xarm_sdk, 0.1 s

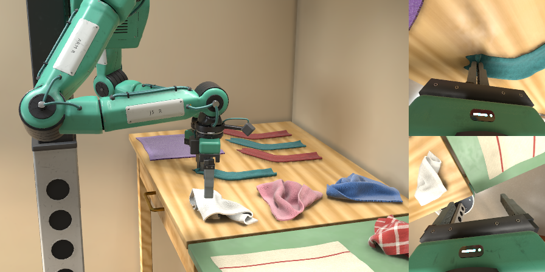R 223 -458 309, -2 1 -100, -25 -97 0, 110. L 343 55 158, 0 -1 -100, 58 -81 1, 4. Base. Camera -136 -1748 846, 25 92 -30, 97 -26 0
right.set_servo_cartesian([223.0, -457.9, 309.4, 180.0, 1.4, -14.6])
right.set_gripper_position(850)
left.set_servo_cartesian([342.6, 54.6, 157.5, 179.6, 0.4, 35.5])
left.set_gripper_position(29)
base.move(0.0, 0.0, 0.0)

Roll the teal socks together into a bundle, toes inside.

right.set_servo_cartesian([222.8, -457.7, 309.5, 180.0, 1.4, -14.6])
left.set_servo_cartesian([341.6, 57.5, 156.9, 179.5, 0.4, 35.5])
left.set_gripper_position(141)
base.move(0.1, 0.0, 0.0)
